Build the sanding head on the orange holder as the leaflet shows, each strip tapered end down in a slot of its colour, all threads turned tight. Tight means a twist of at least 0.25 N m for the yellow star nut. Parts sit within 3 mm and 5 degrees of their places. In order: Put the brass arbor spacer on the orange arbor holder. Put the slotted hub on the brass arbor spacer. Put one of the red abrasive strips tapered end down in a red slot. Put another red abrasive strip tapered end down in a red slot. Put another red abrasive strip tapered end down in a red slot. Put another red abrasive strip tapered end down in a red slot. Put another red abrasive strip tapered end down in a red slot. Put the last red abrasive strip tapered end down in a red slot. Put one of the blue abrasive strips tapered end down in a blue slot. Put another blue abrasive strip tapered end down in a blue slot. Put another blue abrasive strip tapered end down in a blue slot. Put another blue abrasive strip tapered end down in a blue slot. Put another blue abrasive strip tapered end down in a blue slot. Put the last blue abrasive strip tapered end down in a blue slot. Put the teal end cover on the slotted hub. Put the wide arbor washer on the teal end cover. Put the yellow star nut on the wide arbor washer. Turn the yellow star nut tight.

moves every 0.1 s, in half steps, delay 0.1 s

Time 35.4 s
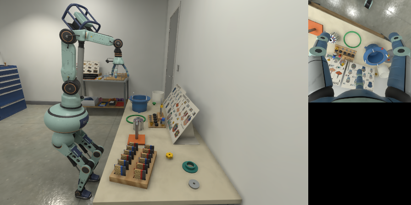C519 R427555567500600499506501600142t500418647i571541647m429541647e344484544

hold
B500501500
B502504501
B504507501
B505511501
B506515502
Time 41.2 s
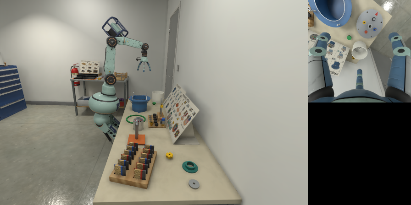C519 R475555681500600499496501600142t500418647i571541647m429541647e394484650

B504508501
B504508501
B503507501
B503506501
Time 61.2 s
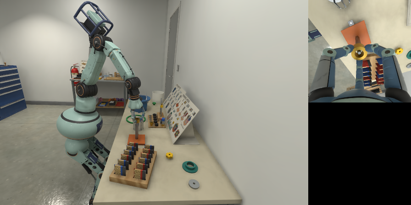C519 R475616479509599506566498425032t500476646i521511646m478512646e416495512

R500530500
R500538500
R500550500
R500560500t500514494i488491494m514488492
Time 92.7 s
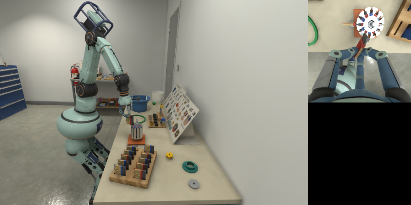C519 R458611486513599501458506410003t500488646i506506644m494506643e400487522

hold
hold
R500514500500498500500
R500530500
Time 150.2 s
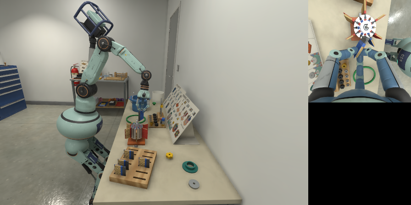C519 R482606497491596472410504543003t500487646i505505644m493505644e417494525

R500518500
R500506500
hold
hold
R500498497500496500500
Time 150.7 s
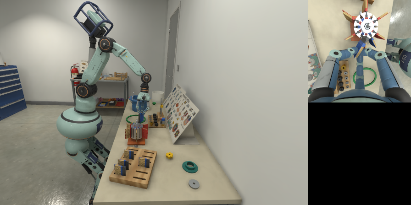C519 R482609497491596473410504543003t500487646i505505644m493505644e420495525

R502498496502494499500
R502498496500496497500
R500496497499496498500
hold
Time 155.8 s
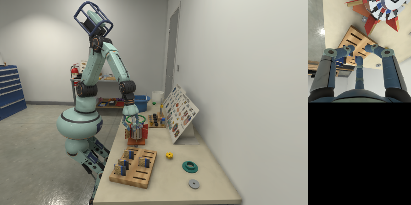C519 R471616448514598487597484483030t500477646i520512646m481511646e416497505

R485536441523602480500
R485534441524600482500
R485534441525600483500
R485534441525600483500
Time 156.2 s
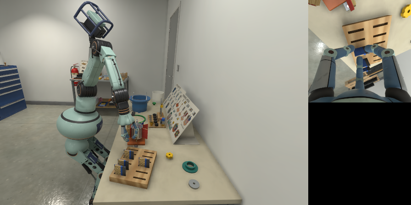C519 R468624435520598492552482417030t500477646i520512646m481511646e419502494

R488530447524586485500
R489524457522572489500
R492518470515554492500
R496512480509534495500
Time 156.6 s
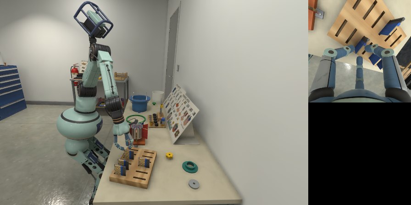C519 R466631423525597495488498401030t500477646i520512646m481511646e420509482

R498506491506516498500
hold
R500500500
hold
R500502500
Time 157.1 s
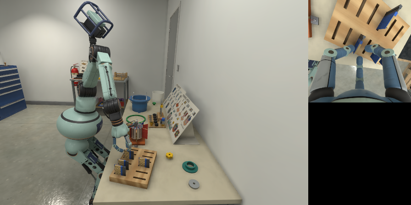C519 R465631422526597496481500402030t500477646i520512646m481511646e420510481

R500512500
R500524503t500506500i496497500m504497500
R500528503t500511500i491494500m509494500
R500524500i491494500
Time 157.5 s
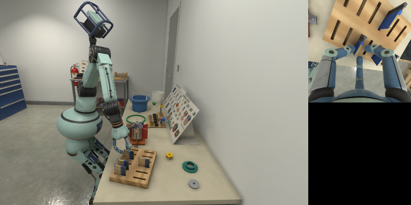C519 R465635423525597496481500402026t500480647i518511646m482510646e421512480

R500514500t500507497i491495496m509495496
Rt500501500i497498500m501500500
Rt500508497i492495496m508495496
Rt500517492i484490490m516489490
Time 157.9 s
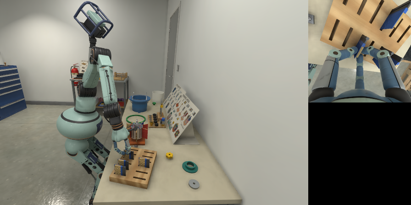C519 R465637423525597496481500402010t500486646i510507645m489507645e422513479

Rt500523486i476485481m525484481
Rt500520488i483487487m518486486
R500498500t500515491i490489492m511489491
R500480500t500514492i492490493m509489492
R497456505500498500500t500513493i493490494m508490493
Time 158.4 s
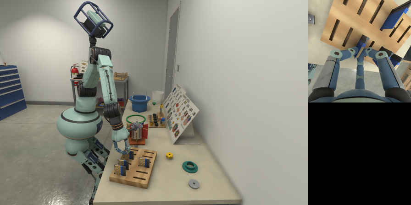C519 R465637423525597496481501402003t500488646i506506644m494505644e421512479

R494432529500496500500t500513493i494491495m507490494
R492416558500492500500i495491495m506490494
R488414583502488499500
R485424598503486500500
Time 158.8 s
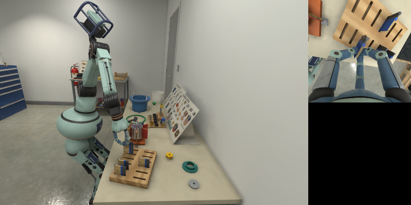C519 R464623429526596496485500401003t500487646i506505644m494505644e416504488

R486428605503484500500i496491496m505490495
R484432610504484499500
R485442607504486499500i497490496
R485454595504486499500m504490495
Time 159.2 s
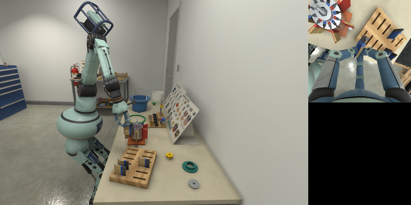C519 R461607451527596500496501400003t500487646i506505644m493505644e406492508

R488470583504488499500
R491486566503490500500
R492496555503492500500
R493506546503492500500
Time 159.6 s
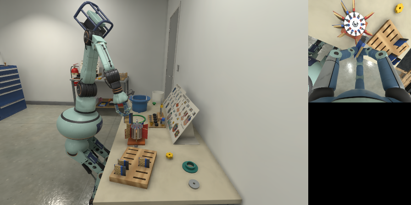C519 R458600470528596503504502400004t500487646i506505644m493505644e397487521

R497522527t500515492i498490497m503489496
R499534511
R500538503
R500532500
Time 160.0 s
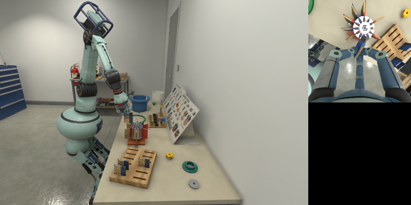C519 R457604476528596505508503400004t500487646i506505644m493505644e396487522

R500520500i500490497m502490496
hold
hold
Rt500514493i500492498m502491497
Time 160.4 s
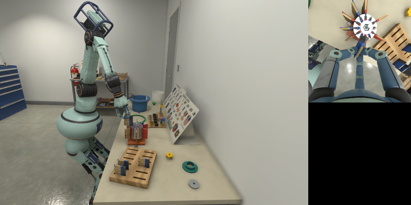C519 R457609476528596506508504400004t500487646i507505644m493504644e399487520

hold
R497500503m501491497
R495502504500498500500t500514492
hold
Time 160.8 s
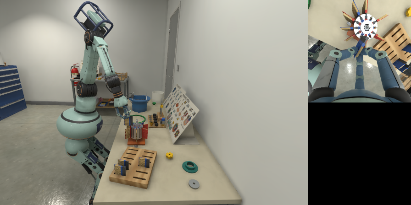C519 R457609477528596506508504400004t500487647i507505644m493505644e398487520

hold
hold
R500500500500498500500
R500502500500494500500
hold
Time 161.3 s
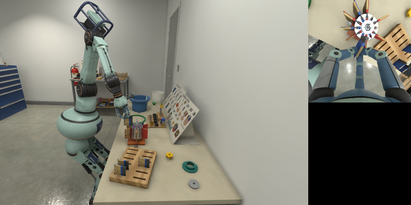C519 R456609477528596506510504401004t500487646i507505644m493504644e399487520

hold
R500502500
R500508500
R500510500
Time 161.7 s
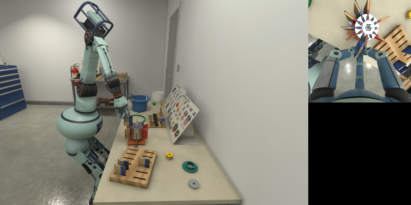C519 R457609477527596507511504401004t500487646i507505644m493504644e399487519

R500510500
R500508500
hold
hold
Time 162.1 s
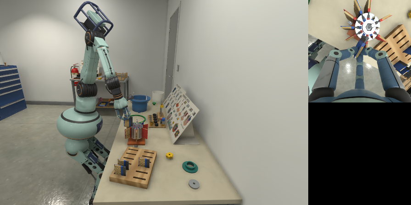C519 R457612477527596507511504401004t500487646i507505644m493504644e400488518

hold
R500516500
R500532500
R502544499503500500500
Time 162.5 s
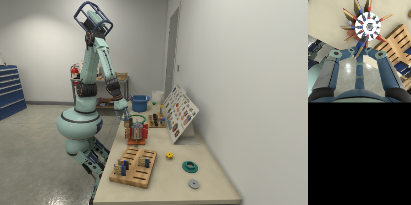C519 R457614477528596507511504401004t500487646i507505644m493504644e401488517

R502548499
R499546498
R499542498t500511494i499496498m502495498
R500532500t500504498i500498499m500498499
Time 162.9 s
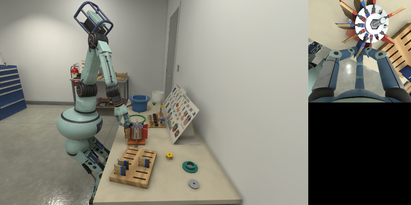C519 R456624477527596508511505401004t500487646i507505644m493505644e408492511

R500524500t500499500i501500500m499500500
R500512500t500497500i503501500m497501500
Rt500496500i504502500m496502500
hold
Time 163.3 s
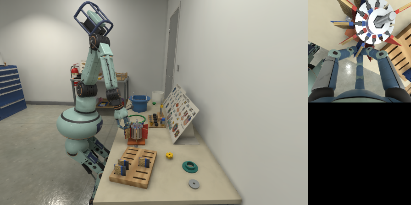C519 R457629477527596508511505401008t500484647i508506644m492506644e412494508

hold
R500480500i504502501m496502501
R499462498t500495500i508504502m492504502
R500456497i508504502m492504502
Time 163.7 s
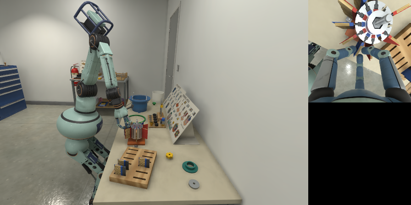C519 R457626477527596508511505401015t500482647i512508645m488508645e410493509

R505462490500502500500
R515474468498504501500i504501501
R525490446498506501500
R538498419498510501500
